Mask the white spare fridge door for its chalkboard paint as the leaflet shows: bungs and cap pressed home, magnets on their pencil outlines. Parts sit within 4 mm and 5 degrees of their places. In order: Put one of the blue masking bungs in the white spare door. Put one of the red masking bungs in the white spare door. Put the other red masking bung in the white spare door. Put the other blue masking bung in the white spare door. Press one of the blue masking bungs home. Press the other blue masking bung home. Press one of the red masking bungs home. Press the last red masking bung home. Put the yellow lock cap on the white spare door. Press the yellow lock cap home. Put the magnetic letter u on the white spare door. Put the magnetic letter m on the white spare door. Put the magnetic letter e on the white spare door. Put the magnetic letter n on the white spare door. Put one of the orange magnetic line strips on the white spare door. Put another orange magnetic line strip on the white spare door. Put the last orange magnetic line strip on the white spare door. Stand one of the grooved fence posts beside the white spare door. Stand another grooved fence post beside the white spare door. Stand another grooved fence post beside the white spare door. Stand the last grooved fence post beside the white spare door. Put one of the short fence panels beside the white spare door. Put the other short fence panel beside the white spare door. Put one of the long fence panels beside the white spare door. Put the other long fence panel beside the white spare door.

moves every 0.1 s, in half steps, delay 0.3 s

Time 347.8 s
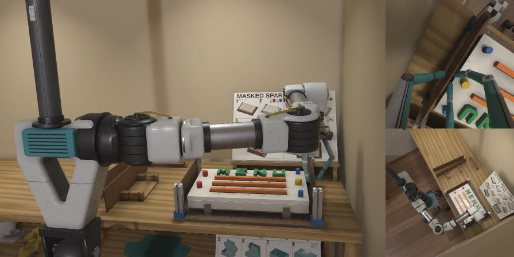C514 R596625551499600501402498521023t500482699i515509700m485509699e558559466

R496404500
R490398502
R482404503e501480523
R464426508e501484517
R445448514e500488511
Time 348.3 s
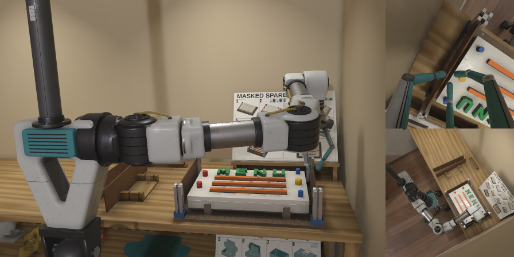C514 R596611551499600501402498521022t500483699i515509700m485509699e558557468

R420472522498502501500e500494506
R397490529
R380500534500502500500
R373506537500502500500
R371506538
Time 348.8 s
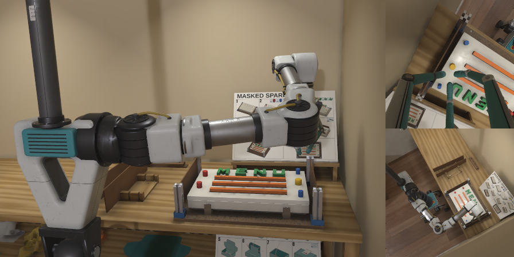C514 R586601554499600500402499522022t500483699i515509700m485509699e558554469

R369508539501502502500
R369506539
R368506537501502502500e497494540
R371506538e495492545
R371506538500502500500e493492551
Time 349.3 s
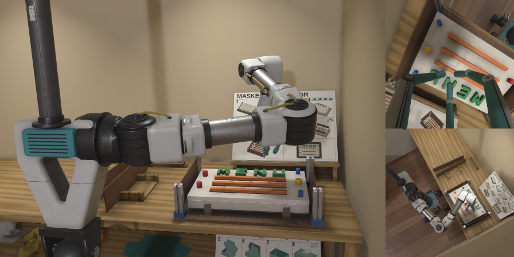C514 R558603563499600501403499523022t500483699i515509700m485509699e557554473

R371506538e490494560
R369506539500502500500e488496565
R369506539e485496569
R371506538501502502500e480496573
R371506538e476496577
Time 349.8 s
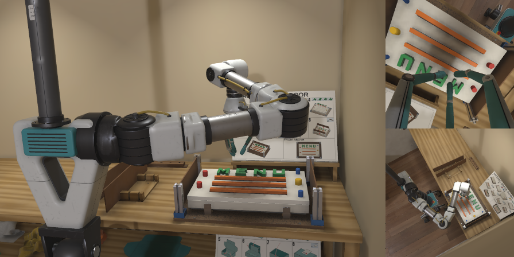C514 R531605571500600500403500525022t500483699i515509700m485509699e556553484

R370506536501502502500e472494579
R368508537500502500500e463494589
R371508538500502500500e459492588
R371506538
R371506538501502502500
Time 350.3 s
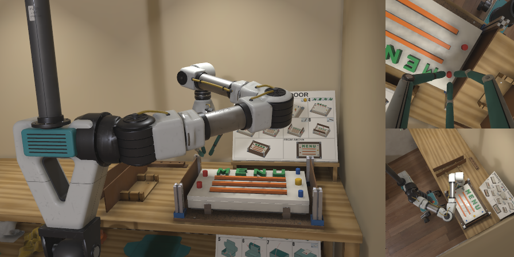C514 R500607581499600500403499526022t500483699i515509700m485509699e549551505

R371506538
R371506538500502500500
R371506538
R368508537502502499500e422496584
R370508536e416494580
